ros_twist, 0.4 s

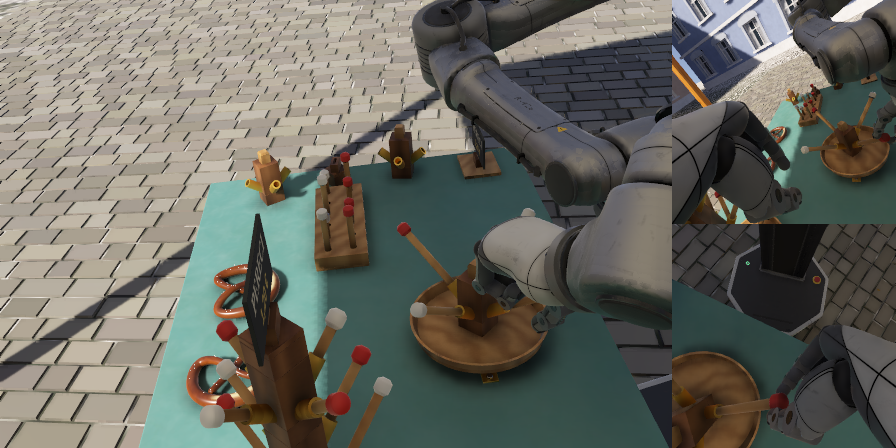R 428 39 166, 58 -35 -74, -71 22 -66, 6, tips 16 34 134, 17 64 135, 7 49 67, -11 47 60. L 579 207 322, -8 -28 -96, -27 93 -25, 12, tips 15 -31 134, 16 -71 136, 7 -47 80, -11 -44 71. Base. Camera 835 669 772, -15 -83 -54, -96 26 -13

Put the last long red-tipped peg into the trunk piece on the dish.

right_twist: {linear: {x: 0.002, y: -0.002, z: -0.010}, angular: {x: -0.03, y: -0.02, z: 0.00}}
right_gripper: {position: 0.008}
right_thumb: {thumb_x: -0.002, thumb_y: -0.038, thumb_z: 0.010}
right_index: {index_x: -0.005, index_y: 0.038, index_z: 0.012}
right_middle: {middle_x: 0.000, middle_y: 0.000, middle_z: 0.000}
right_ring: {ring_x: 0.000, ring_y: 0.000, ring_z: 0.000}
left_twist: {linear: {x: 0.000, y: 0.001, z: 0.000}, angular: {x: 0.00, y: 0.00, z: 0.00}}
left_gripper: {position: 0.012}
left_thumb: {thumb_x: 0.000, thumb_y: 0.000, thumb_z: 0.000}
left_index: {index_x: 0.000, index_y: 0.000, index_z: 0.000}
left_middle: {middle_x: 0.000, middle_y: 0.000, middle_z: 0.000}
left_ring: {ring_x: 0.000, ring_y: 0.000, ring_z: 0.000}
cmd_vel: {linear: {x: 0.000, y: 0.000}, angular: {z: 0.000}}
